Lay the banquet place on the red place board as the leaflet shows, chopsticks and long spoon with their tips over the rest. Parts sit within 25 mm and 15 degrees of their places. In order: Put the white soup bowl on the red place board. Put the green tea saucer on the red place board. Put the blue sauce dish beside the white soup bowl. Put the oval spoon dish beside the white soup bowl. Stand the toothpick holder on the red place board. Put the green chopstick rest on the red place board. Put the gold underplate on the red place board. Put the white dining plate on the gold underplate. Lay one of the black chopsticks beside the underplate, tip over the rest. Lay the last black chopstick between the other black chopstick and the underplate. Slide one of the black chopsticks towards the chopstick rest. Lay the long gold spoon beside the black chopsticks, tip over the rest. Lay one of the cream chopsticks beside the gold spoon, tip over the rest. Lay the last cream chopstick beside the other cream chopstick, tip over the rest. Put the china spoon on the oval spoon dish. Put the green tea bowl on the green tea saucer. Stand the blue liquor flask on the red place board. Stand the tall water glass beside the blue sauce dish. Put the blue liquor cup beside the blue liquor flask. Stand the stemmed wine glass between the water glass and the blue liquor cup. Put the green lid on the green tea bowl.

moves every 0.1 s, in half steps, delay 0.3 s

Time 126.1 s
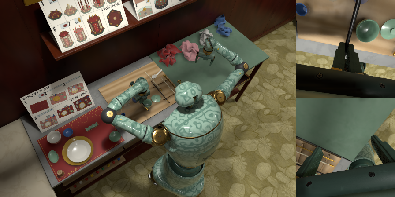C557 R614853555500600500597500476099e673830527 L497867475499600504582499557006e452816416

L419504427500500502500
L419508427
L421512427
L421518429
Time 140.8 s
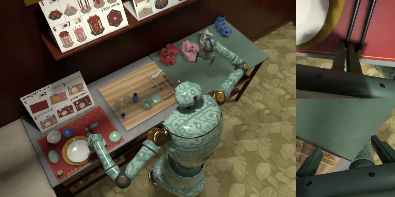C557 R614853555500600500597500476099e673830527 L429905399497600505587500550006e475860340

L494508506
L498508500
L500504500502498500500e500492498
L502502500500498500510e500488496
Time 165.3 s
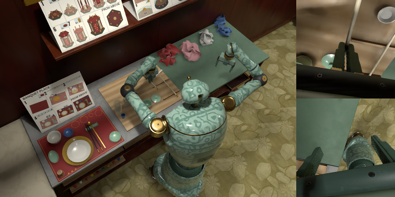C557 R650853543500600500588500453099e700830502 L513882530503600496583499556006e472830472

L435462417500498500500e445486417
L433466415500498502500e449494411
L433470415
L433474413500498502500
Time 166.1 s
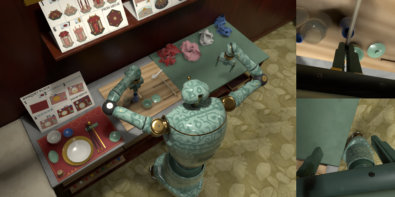C557 R650853543500600500588500453099e700830502 L486867497501600500582499557006e451825438

L431496411500498502500
L431500413500500502500
L431504413500500502500
L431510411502498504500
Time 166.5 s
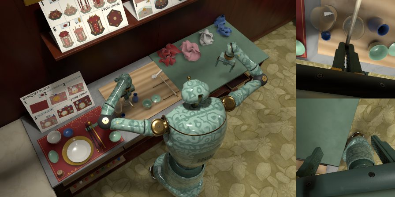C557 R650853543500600500588500453099e700830502 L471865479500600501581499558006e447828416

L431516413
L433524415
L433532415500500502500
L435540417502498502500
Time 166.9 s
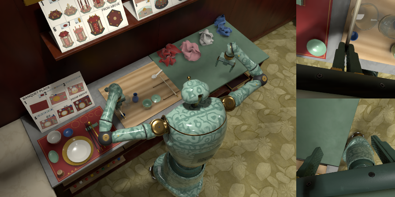C557 R650853543500600500588500453099e700830502 L456867460498600504581499558006e448836394

L439550421502498502500
L443562427
L447572435500500504500e539554457
L457580445e537564467
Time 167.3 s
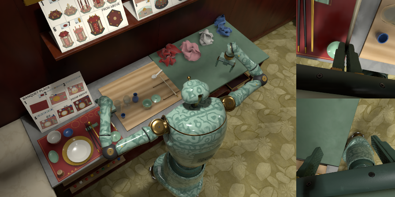C557 R650853543500600500588500453099e700830502 L442874443498600505581499559006e456844376

L467584457
L478570470
L488550482502500502500
L494526490
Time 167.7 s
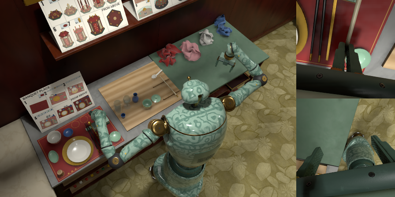C557 R650853543500600500588500453099e700831503 L432890431497600505581499559006e464855366

L498508496
hold
hold
L500510502e500508504
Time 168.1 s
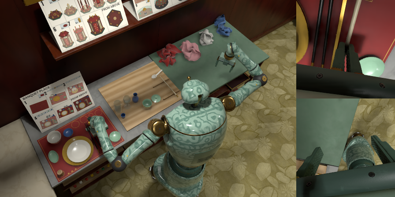C557 R650853543500600500588500453099e700831503 L429899427496600506581500559006e468862364

L500520504498500500500e500514506
L500524504
L500522502
L502516500
L502512500
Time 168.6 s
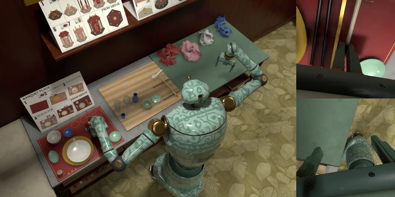C557 R650853543500600500588500453099e700831503 L429902428496600506581500559006e468863364

L500508500
L500504500500498500510
L500500500500498500504
hold
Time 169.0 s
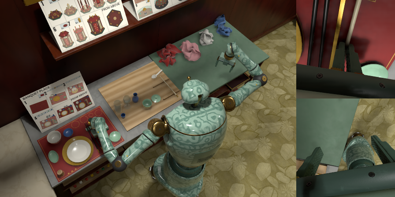C557 R650853543500600500588500453099e700831503 L429906428496600505581500559006e469865365

hold
hold
hold
L500472500e494490502
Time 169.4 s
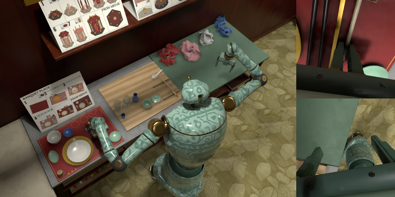C557 R650853543500600500588500453099e700831503 L429906428496600505580500560010e468865365

L504442502e488472500
L516424512e482458502
L532418525500500498540e476450508
L553426541498502498540e472450514
L571442555498502498539e468452525
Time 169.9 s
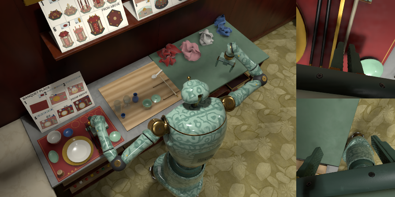C557 R650853543500600500588500453099e700831503 L430898429496600505580500560010e467862365

L581456563e467458535
L583464565e465462543
L585470565e461458555
L587474567498500498500e461460565
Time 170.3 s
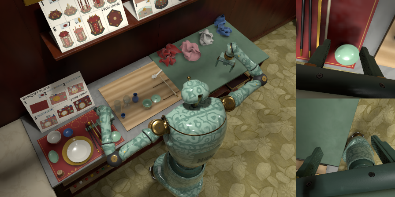C557 R650853543500600500588500453099e700831503 L442884438496600505581500559060e462852368

L589478567e461462577
L589478567500502498500e463460587
L589482567
L587484569500500496500
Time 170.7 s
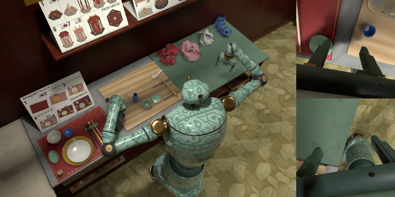C557 R650853543500600500588500453099e700830503 L461877452496600503581501559060e454843379

L589486569
L589486569
L591488569500502498500
L591490569
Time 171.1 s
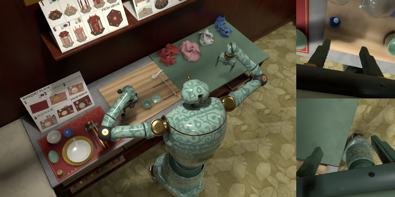C557 R650853543500600500588500453099e700831503 L480874467497600502581501559060e447834400

L589492569
L589494569
L589494569502502498500
L589496569500502496500
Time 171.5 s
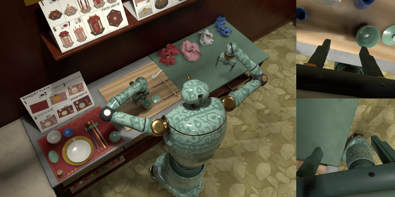C557 R650853543500600500588500453099e700831503 L499871481497600501581501558060e448824427

L589498569
L589498569
L589500569
L589504569e577502581
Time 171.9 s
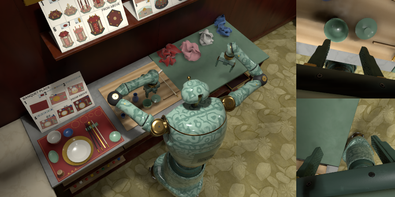C557 R650853543500600500588500453099e700831503 L521870498499600500582501557060e462817456

L589506569502500498500
L589508569
L587512567502502498500
L581516563
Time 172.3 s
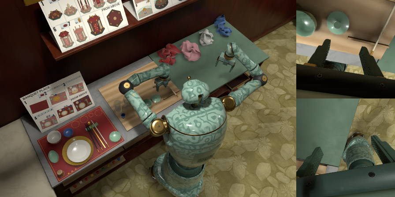C557 R650853543500600500588500453099e700830502 L540871512499600500582501557060e479816473

L561518549
L541516533502500500500
L520510516
hold
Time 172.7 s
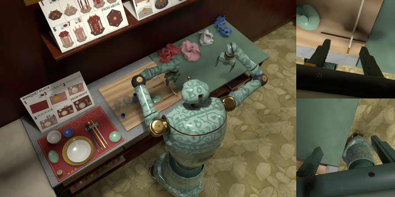C557 R650853543500600500588500453099e700830502 L557874525500600499582500557060e497818484

hold
hold
L496522502500500498464
L492550502e488540506
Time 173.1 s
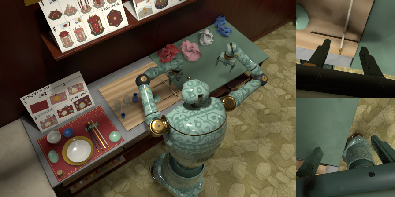C557 R650853543500600500588500453099e700830502 L560876527500600500582500557060e500819485

L492568500502498500500e486550506
L496570500
L500562498500500500500
L500550498
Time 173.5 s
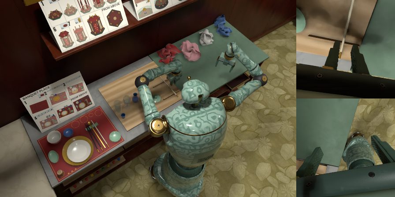C557 R650853543500600500588500453099e700830502 L559883527501600500582500557024e499823486

L500540498
L500532498
L500526498
L500520500
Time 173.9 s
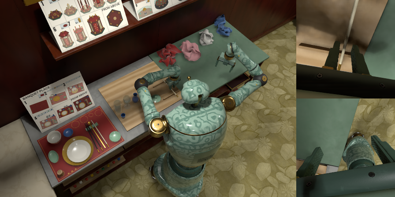C557 R650853543500600500588500453099e700831503 L558896527500600500582500557024e498832487

L500512500
hold
hold
L500498498500500500476
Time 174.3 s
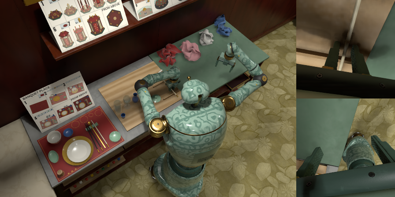C557 R650853543500600500588500453099e700831503 L558901527500600500582500557024e498836488

hold
L500500500
hold
hold
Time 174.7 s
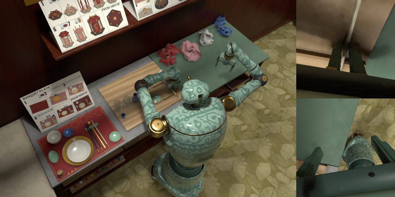C557 R650853543500600500588500453099e700831503 L558902527500600500582500557006e498837488

hold
L492474492
L480448482
L459434465502498500500
L441432451
L429436441
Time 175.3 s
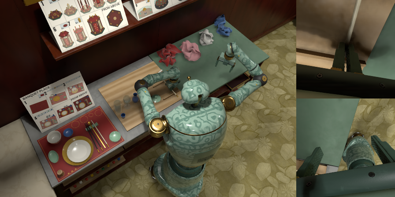C557 R650853543500600500588500453099e700831503 L558900527500600500582500557006e497835487

L425446435498498502500e423466443
L423452433
L421456433498498502500
L419460431498498502500
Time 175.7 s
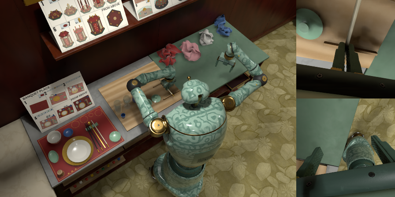C557 R650853543500600500588500453099e700831503 L546886518501600502582498558006e484825479

L417464429498498502500
L415468429500498502500
L415472429500498502500
L415476427498498502500
